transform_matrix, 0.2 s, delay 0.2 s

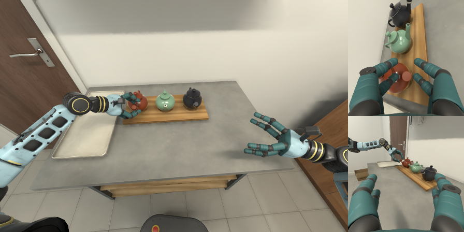R 407 -235 165, 39 92 -8, 92 -38 8, 112, tips 19 -66 131, 19 66 131, -19 66 131, -19 -66 131. L 543 221 115, 59 -57 -58, -77 -16 -62, 31, tips 19 24 131, 19 -24 131, -19 -24 131, -19 23 131. Base. Camera 131 7 530, 67 6 -74, 9 -100 0
right matrix: -0.038 0.920 0.390 0.407 0.103 -0.384 0.917 -0.235 0.994 0.075 -0.080 0.165; gripper: 0.112; thumb: 0.019 -0.066 0.131; index: 0.019 0.066 0.131; middle: -0.019 0.066 0.131; ring: -0.019 -0.066 0.131
left matrix: -0.255 -0.770 0.586 0.543 -0.808 -0.164 -0.567 0.221 0.532 -0.617 -0.580 0.115; gripper: 0.031; thumb: 0.019 0.024 0.131; index: 0.019 -0.024 0.131; middle: -0.019 -0.024 0.131; ring: -0.019 0.023 0.131
base: 0.000 0.000 0.000

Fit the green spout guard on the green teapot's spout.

right matrix: -0.039 0.920 0.390 0.407 0.103 -0.384 0.917 -0.235 0.994 0.076 -0.080 0.165
left matrix: -0.083 -0.758 0.647 0.521 -0.794 -0.342 -0.503 0.274 0.602 -0.556 -0.573 0.120; thumb: 0.019 0.023 0.131; index: 0.019 -0.023 0.131; middle: -0.019 -0.023 0.131
